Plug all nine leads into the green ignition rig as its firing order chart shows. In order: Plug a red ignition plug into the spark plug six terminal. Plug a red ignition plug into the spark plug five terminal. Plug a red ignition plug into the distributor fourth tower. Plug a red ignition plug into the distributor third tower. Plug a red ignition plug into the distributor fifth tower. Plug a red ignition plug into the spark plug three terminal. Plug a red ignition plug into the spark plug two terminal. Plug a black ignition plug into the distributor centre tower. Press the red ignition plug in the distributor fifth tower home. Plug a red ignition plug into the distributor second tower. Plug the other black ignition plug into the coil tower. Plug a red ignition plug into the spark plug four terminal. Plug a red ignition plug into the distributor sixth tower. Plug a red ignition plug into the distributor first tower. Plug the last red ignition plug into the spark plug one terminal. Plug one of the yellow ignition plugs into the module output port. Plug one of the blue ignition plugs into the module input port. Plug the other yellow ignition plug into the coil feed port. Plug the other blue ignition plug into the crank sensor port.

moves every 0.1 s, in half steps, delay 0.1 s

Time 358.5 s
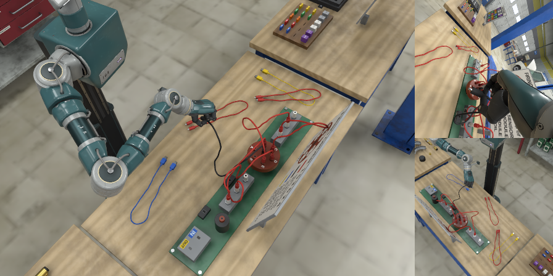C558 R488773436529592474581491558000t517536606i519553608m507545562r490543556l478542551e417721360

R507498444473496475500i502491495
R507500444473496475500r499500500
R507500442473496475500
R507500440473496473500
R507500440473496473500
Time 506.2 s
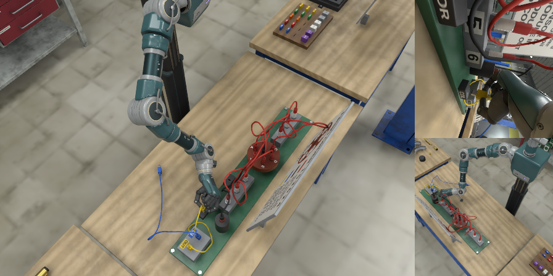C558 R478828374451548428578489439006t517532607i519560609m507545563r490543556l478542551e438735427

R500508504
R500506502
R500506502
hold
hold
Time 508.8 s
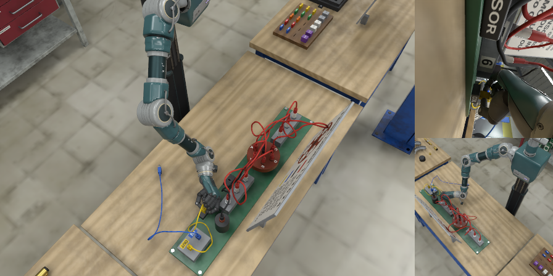C558 R479834375452542423578479441005t514532606i519560609m507545563r490543556l478542551e443744432

R504508504522496497500
R504510506516496497500
R504512508
hold
hold
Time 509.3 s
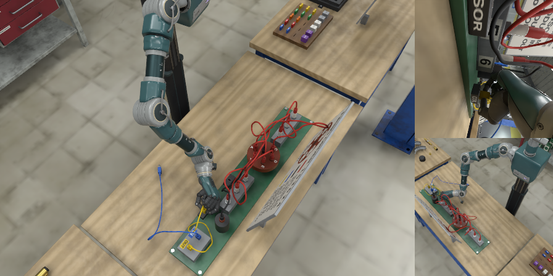C558 R479835375454549426579484440005t515532606i519560609m507545563r490543556l478542551e441741430

R502506508504500504500
R500500506506500506500
R500496504506500508500
R500492504504500508500t508518491
hold
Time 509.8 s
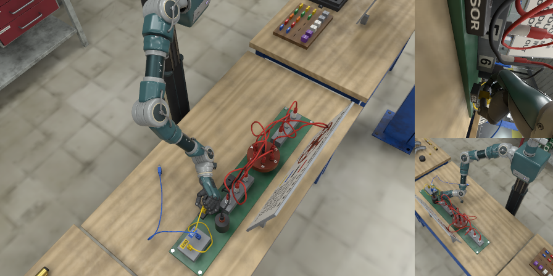C558 R479834375451550428579491440006t517532607i519560609m507545563r490543556l478542551e440739429

hold
R500496504498500500500
hold
hold
R500494504500500502500
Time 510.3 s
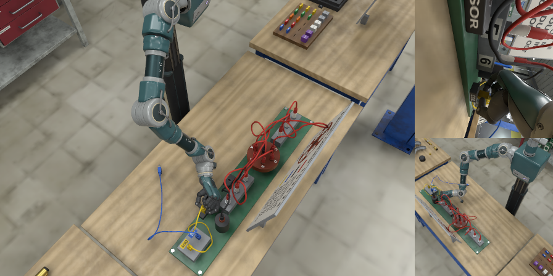C558 R479834375451549428580492440006t519532607i519560609m507545563r490543556l478542551e440739429

R500492502502500502500
hold
hold
hold
R500496504t501510495i501490494
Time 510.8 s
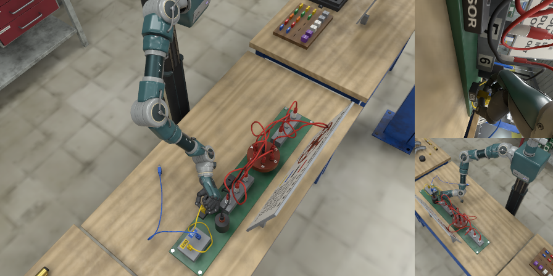C558 R479833375450549429580493440006t520531607i519559609m507545563r490543556l478542551e439738428

R500498504t499500500i500499500
Rt500499500i500501500
Rt500498500i500502500
R500494508t500497500i500502499
R503490514t500497501i500503500
R505484522t499493500i499509499m500499504r500498504l500498503e502490494
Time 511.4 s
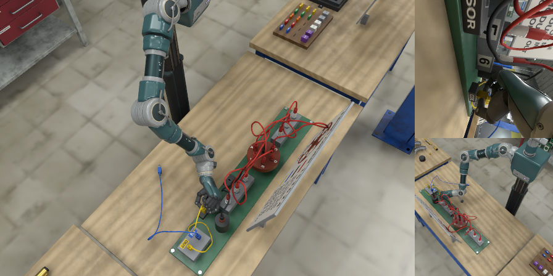C558 R479833376451549428580493440009t520529608i519562609m507545563r490543556l478542551e439738428

R507476528t498496499i498509499m500498507l500499503
R503454524504500500500t498499498i499505499m500499508r500498507l500499503
R491434518512498499500i499500500m500500506r500500504l501498504
R477428519522496497500t499501499m499501504r500500504
R467432528530494493500i500499500l501499503
